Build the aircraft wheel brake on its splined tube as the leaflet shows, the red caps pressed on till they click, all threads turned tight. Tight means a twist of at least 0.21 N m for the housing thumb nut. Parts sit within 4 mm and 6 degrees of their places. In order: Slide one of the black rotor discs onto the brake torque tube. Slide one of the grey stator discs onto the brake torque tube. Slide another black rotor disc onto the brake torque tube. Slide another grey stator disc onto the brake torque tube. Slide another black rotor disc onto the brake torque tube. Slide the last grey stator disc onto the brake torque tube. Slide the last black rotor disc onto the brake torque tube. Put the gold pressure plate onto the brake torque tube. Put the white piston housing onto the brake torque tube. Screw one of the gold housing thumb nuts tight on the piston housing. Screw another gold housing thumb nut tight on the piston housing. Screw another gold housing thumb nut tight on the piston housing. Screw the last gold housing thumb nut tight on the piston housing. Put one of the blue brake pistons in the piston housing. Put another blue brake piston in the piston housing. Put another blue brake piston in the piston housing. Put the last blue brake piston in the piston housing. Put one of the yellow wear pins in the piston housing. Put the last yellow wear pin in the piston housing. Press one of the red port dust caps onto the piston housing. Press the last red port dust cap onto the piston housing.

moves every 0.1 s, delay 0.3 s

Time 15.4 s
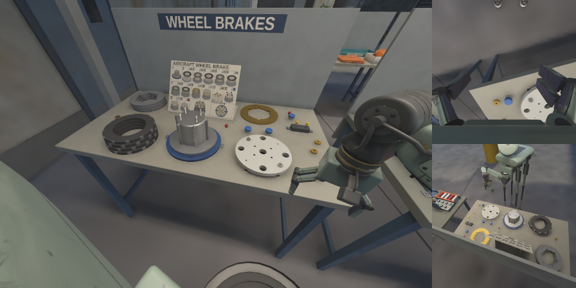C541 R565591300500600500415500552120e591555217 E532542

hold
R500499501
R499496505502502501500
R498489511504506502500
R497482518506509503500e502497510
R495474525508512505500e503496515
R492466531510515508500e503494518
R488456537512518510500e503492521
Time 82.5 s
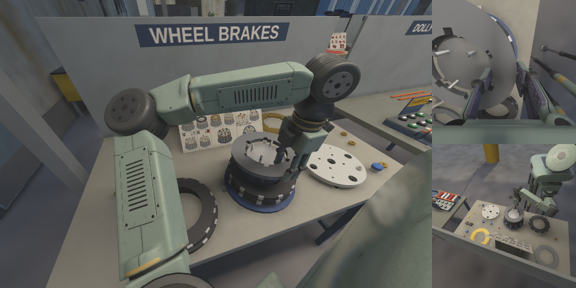C540 R548583324499600504530504405046e461542320 E466540

R500502499504500501500
R500503500
R500503500
R500502500
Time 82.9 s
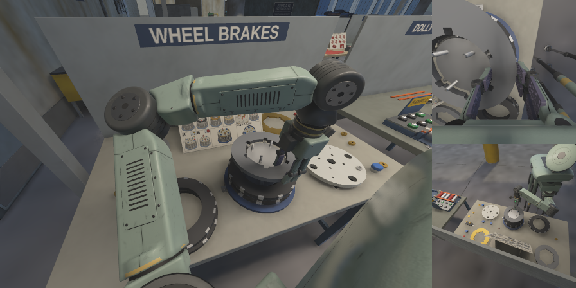C540 R548585323498600508530508405046e461541320 E466540

R500501500
hold
hold
hold
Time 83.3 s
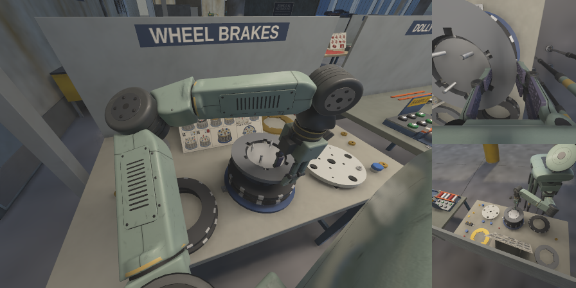C540 R548587323497600509530509405046e461541320 E466540

R499497504
R497498507
R497498508
R497500509502499501510
R497500509503499500505
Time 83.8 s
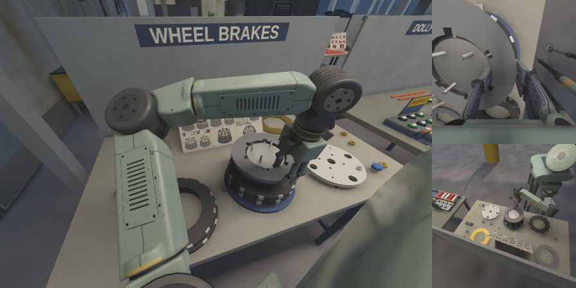C540 R548587324497600509530509405046e461541320 E466540

hold
hold
hold
R497501506
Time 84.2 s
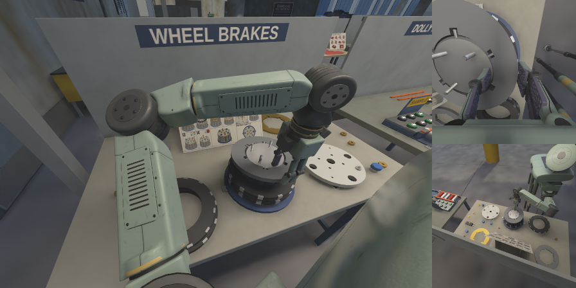C540 R548587325498600507530507405056e460542321 E466540

R497501506503499501500
R498500505508499503500
R498499504513500505500e507490497
R498498503516500505500e511494500
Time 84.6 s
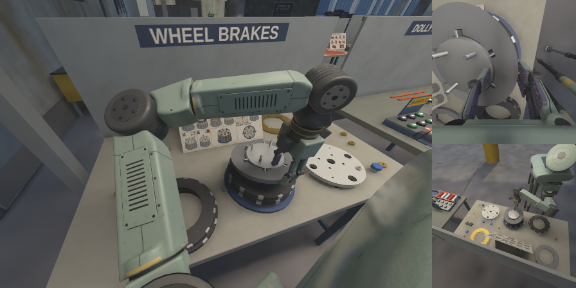C540 R548587325498600508530508405054e460542320 E466540

R499499502517499506477
R499500499517499506500e514484496
R500503496516500505500e516492500
R499510499511500503500e513507507
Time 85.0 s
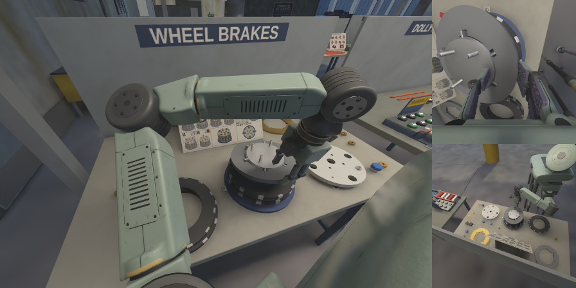C540 R548586325494597522529523407054e463539320 E466540

R498518503505499502500e507512508
R497524507e502510506
R498525507e500508505
R497522507
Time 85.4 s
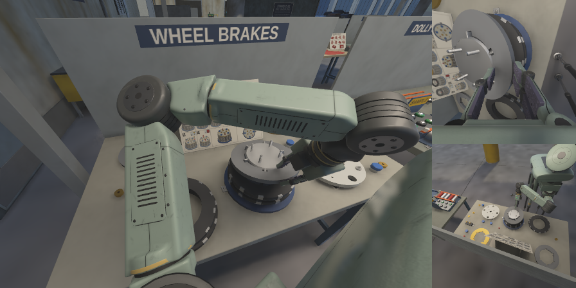C540 R549587321488591541527542413034e469537321 E466540

R497520507
R497514506
R498512506
R498510506
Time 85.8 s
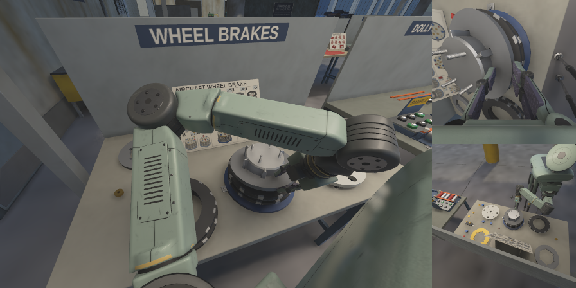C540 R549595321488591540527542413034e470541323 E466540

R498509506
R497506506
hold
hold
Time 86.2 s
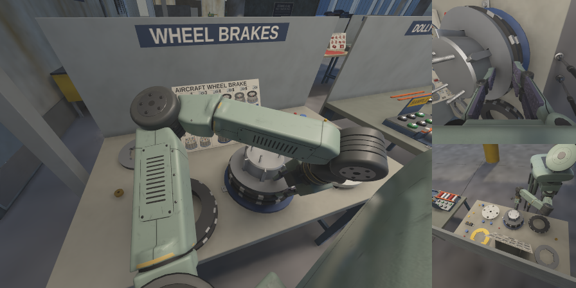C540 R549600321488591540527542413034e471542324 E466540

R500501498
R503499490501499500500
R504493485492500497500
R503484485483499494534
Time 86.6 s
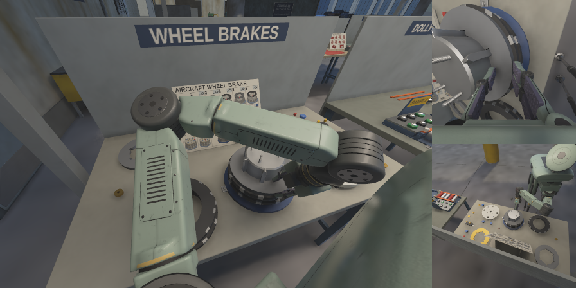C540 R549601321488591540527542413034e471543324 E466540

R496472491480494493500
R487463497483488494500e478506496
R473468503490477496500
R461479509496467498500
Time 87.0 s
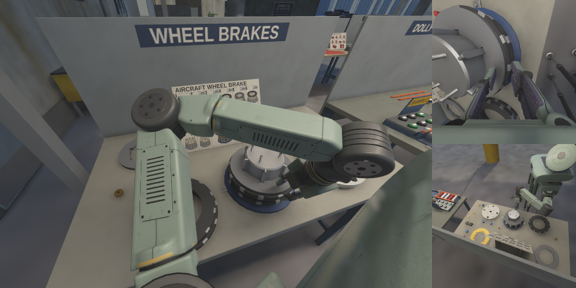C540 R551598316491595529529531410031e470544324 E466540

R455496511499464499500
R455509511499466499500
R456514511499464500500e459503477
R456514511499459500500e461502474
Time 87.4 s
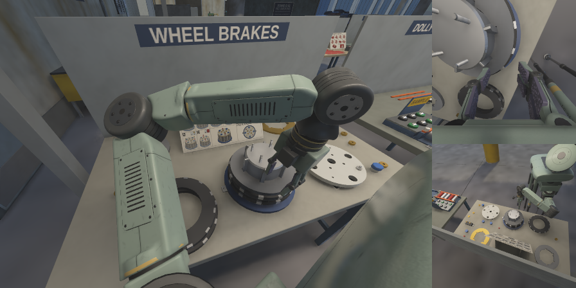C540 R540585317493599511559513421059e457543319 E466540

R455516511499458499500e462503471
R452519512500457499500e461505467
R452523512500459499500
R453527511500461500500
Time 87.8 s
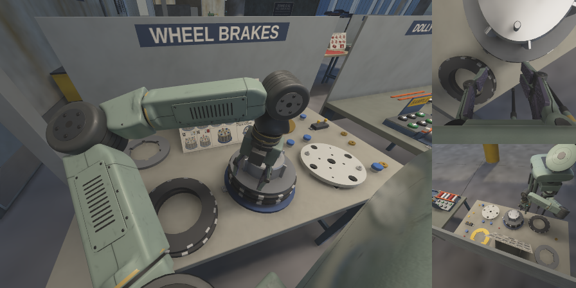C540 R521589321490599505593511464065e439544309 E466540

R457529511500464500500
R462529509500468499500
R473523507501477499500
R483515505501486500500
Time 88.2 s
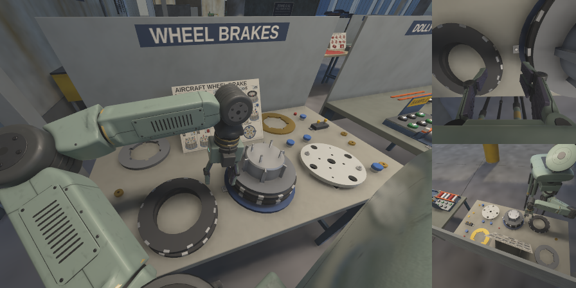C540 R500600326491600498596509525065e422547294 E466540

R491508502500493501500
hold
hold
R501499500
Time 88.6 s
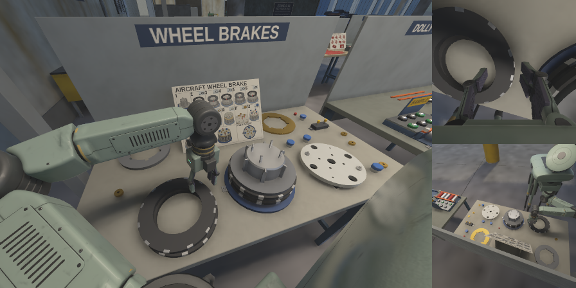C540 R488610330494600495581508558065e415550285 E466540

hold
hold
hold
R505502495500505500500
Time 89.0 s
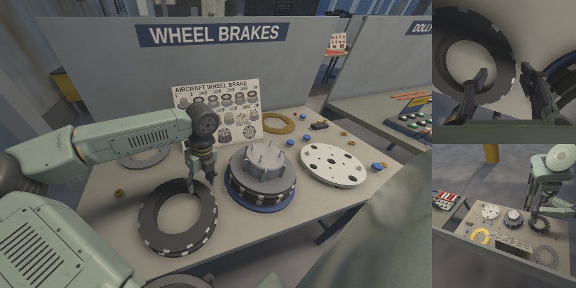C540 R487610330493600495580509560065e415550284 E466540

R509505489500511500494
R511508487500513500500
R510512488500512500500
R506514493500507500500e498511505
R502514498e498509503
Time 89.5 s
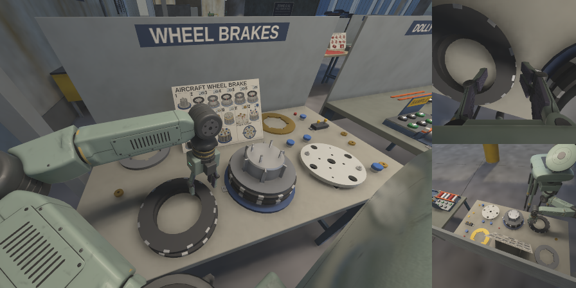C540 R489611328492600495584509554064e415551285 E466540

R501509499e498505501
hold
hold
hold
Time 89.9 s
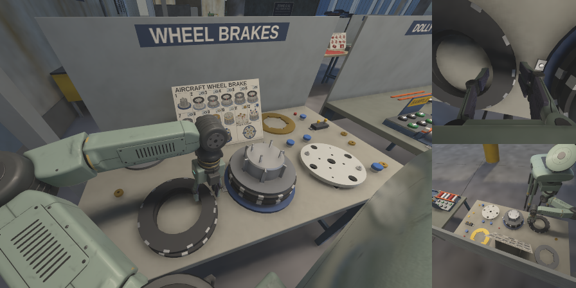C540 R491617324492600496590509544059e415554287 E466540

R500500501500500500473
hold
hold
hold
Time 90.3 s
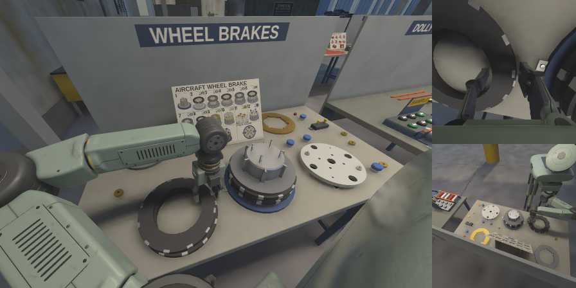C540 R492617324492600496589509544059e415555287 E466540

R500500500
hold
hold
R500499500
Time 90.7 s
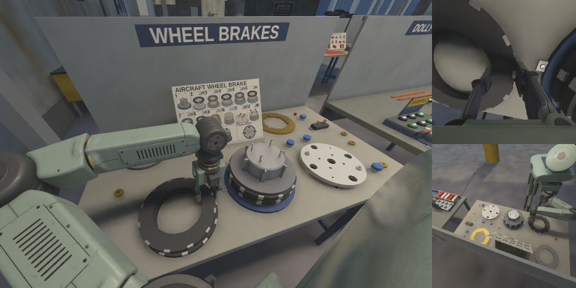C540 R492618324492600496589509544045e415554288 E466540

R500497500500500499500
R499490499502500495500
R497481499505500490500
R493470497508500485500
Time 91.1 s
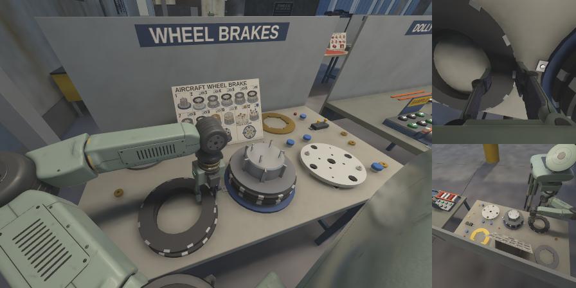C540 R491617324492600496589509544044e415554287 E466540

R491462495508501482500
R492456495507501484500
R498454497505503488500e492510481
R512459499502513495500
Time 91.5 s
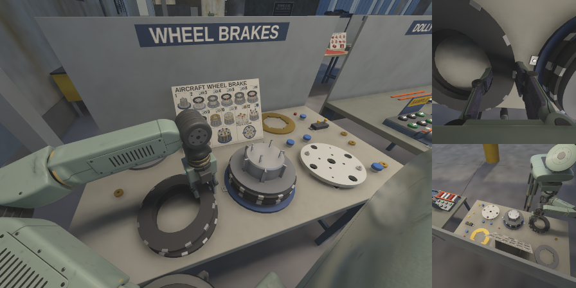C540 R490608323509599505589490544044e409558277 E466540

R527467501500524500500
R536469502499529502500
R537471502499529502500
R536472502500529501500
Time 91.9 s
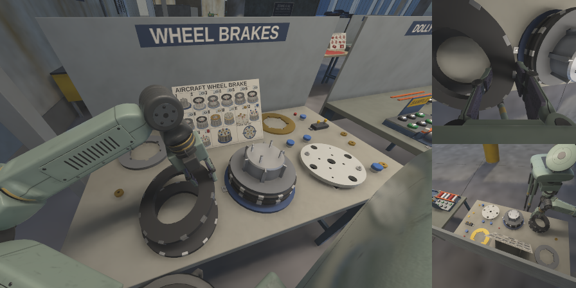C540 R492590322526596509591472530044e404564268 E466540

R535472502501530501500
R531475502500529502500e534490543
R530476501500528502500e534482534
R532476502501525501500e534472524
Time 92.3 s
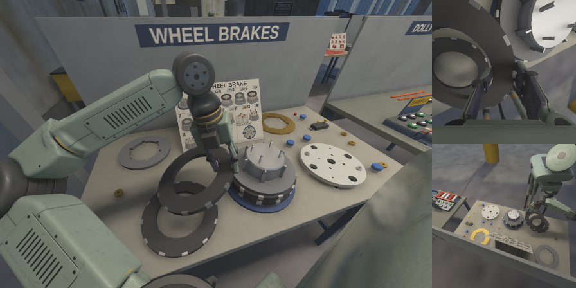C540 R508578323527596496595473486044e415557289 E466540

R535475502501523501500e538473524
R538476502501525501500
R537479502501527501500
R535483502502528501500
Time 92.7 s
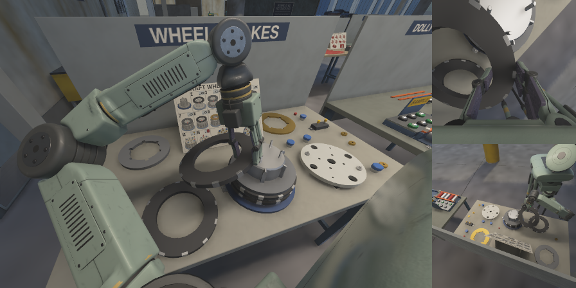C540 R522568324523596486581473448044e429551304 E466540

R532488502502527501500
R531496502502526501500
R528506502502523501500
R518514501501513501500
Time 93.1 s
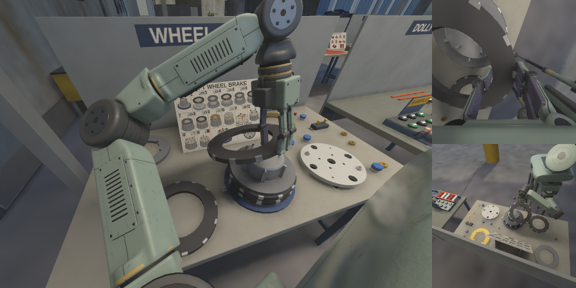C540 R537560325515596478553473419044e449545316 E466540

R508517500501504501500e503503502
R501510501e495497497
R499501500
hold
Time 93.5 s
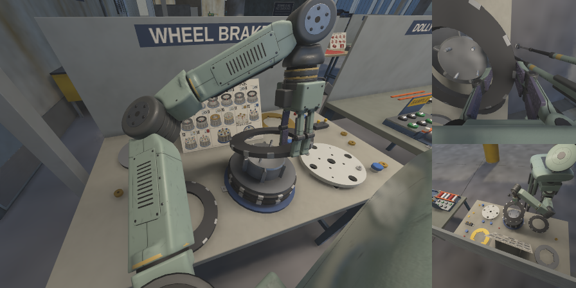C540 R548564325508596473528472408044e464547324 E466540

R499498500503500501500
hold
R500498500503500501500
hold
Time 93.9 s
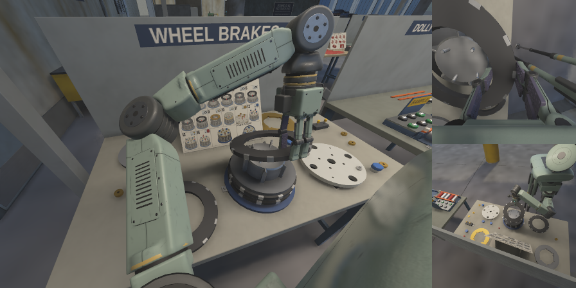C540 R548566325508596474529472408044e463547323 E466540

hold
hold
R500504500504500502500
R500511500505500503500
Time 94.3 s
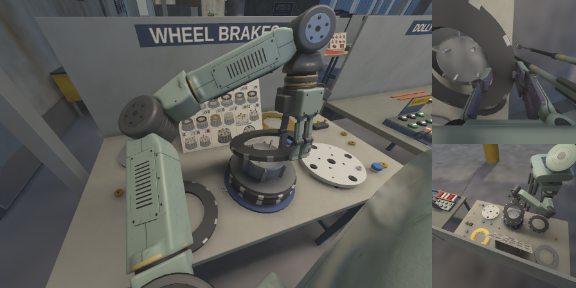C540 R548566325508597475529474408044e464547323 E466540

R501515499507500504500
R501516498508500505500
R501516496510500504500
R502515495511500503500
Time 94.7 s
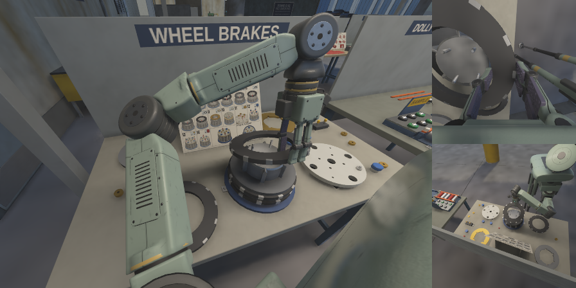C540 R548570325505597478529477407044e463547323 E466540

R501513495510500503500
R501510496509500503500
R500505498
R500500499
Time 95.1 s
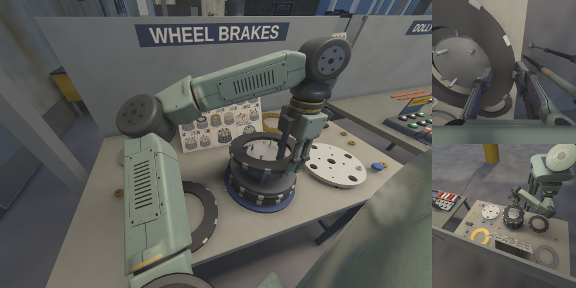C540 R549578324500600490530491405044e463546323 E466540

hold
hold
R500498500503500501500
R500499499504500501500
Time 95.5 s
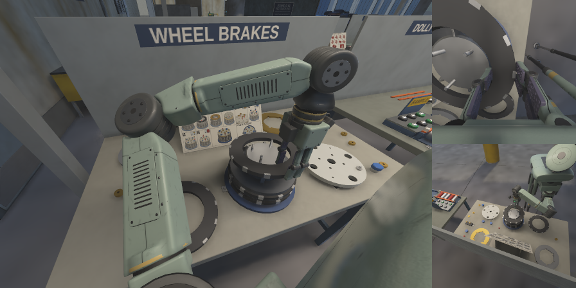C540 R549581323499600495530495405044e463545322 E466540

R501501499505500502500
R501502499505500502500
R500503499505500502500
R500503498505500501500
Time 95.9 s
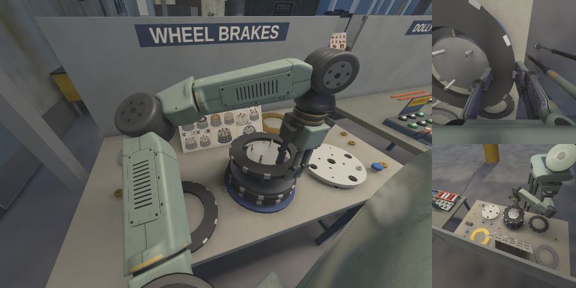C540 R549581323498600496530497405044e463545322 E466540

R500503498505500501500
R500502499505500502500
R500502499505500502500
R501503499505500502500
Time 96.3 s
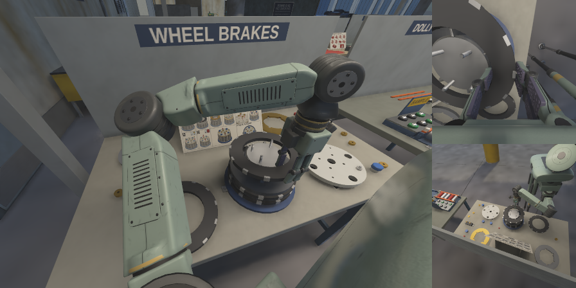C540 R549583322497600501530502405044e463544322 E466540

R500503499505500502500
R500502499505500501500
R500502499505500501500
hold
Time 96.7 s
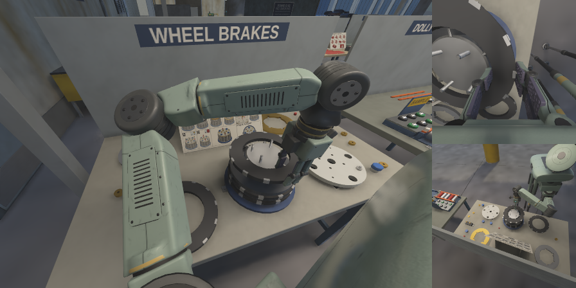C540 R549586322495600505530506405044e464543322 E466540

R500498500503500501500
hold
hold
R499498503
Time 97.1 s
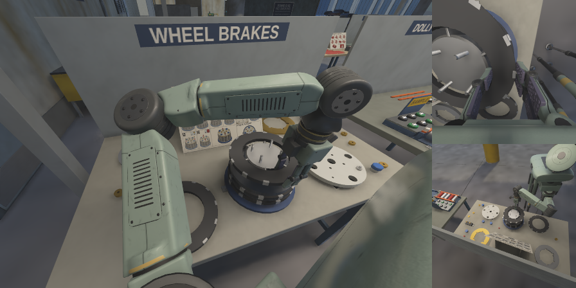C540 R549587321494599508530510405044e464542321 E466540

R498498507
R497498509
R497501510502500501510
R497501510502500501505
hold
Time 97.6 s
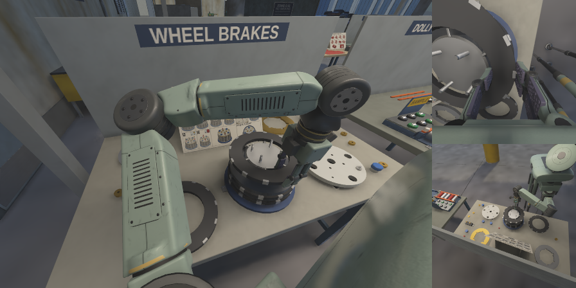C540 R549587322495600507530508405044e463543322 E466540

hold
R498502505
hold
R498502506504499501500
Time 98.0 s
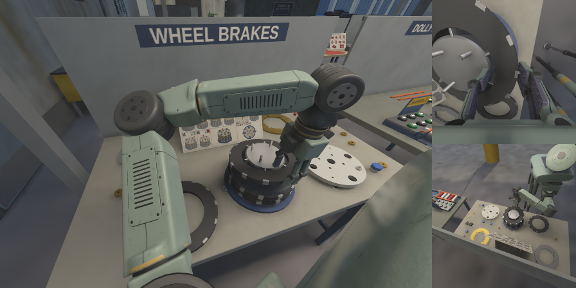C540 R549586323495600505530507405055e463543322 E466540

R498501505509500501500
R498500504515500501500
R498500503518500503500
R498499503518500505479e509482493
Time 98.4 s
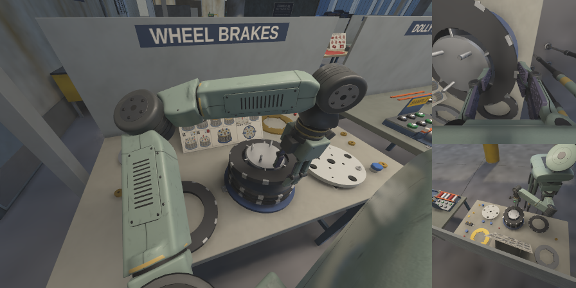C540 R549586323495600507530509405052e463543322 E466540

R499501500517500506500e515490499
R500504498516499505500e518496503
R499510500511499504500e513501504
R498517504
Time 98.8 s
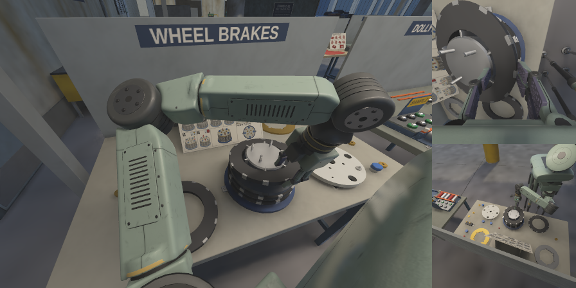C540 R549585322492596528529529409052e465536319 E466540

R497522507
R497523507
R497519507
R497514507
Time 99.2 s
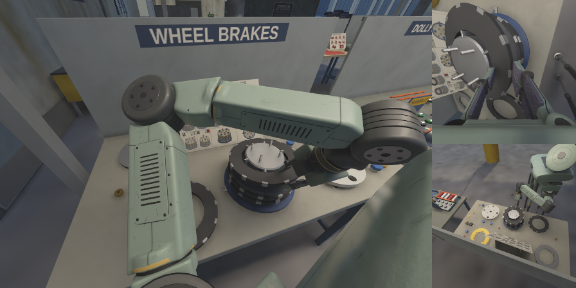C540 R550588319487590541527543414034e471536321 E466540

R497511507
R498510507
R498506507
hold
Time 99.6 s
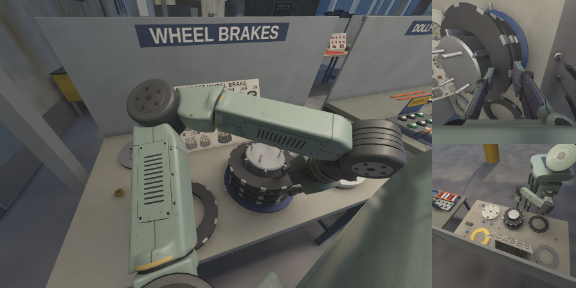C540 R550595319487591541527543414034e472538322 E466540

hold
R500501498
R503499490500500500500
R504492485491500497500
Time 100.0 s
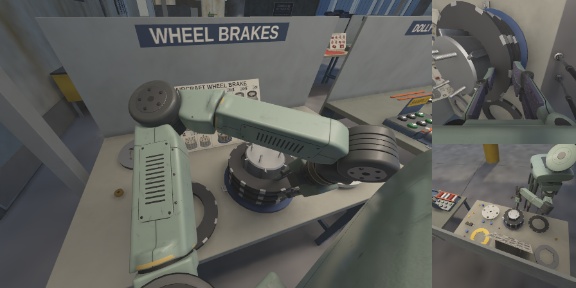C540 R550597319487591540527542414034e472539322 E466540

R503484486482500494537
R494472495480498493500
R483462504483496494500e472512498
R469463514491494497500e468508493
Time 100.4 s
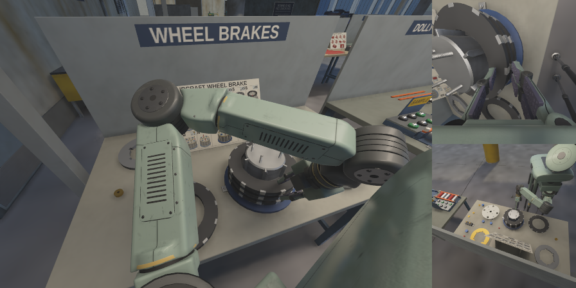C540 R551596315489593536528538412031e472539322 E466540

R458471522497493499500e462505487
R451489527499491501500e453497476
R447504529499490501500e450500472
R447512529500490500500e453511475
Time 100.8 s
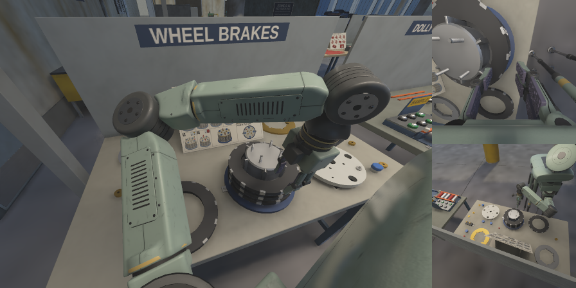C540 R544582316496599514536514408052e460544321 E466540

R447516529500490500500e456506469
R447517529500490501500e461504468
R448515528500490501500
R448516529500490500500e471505471
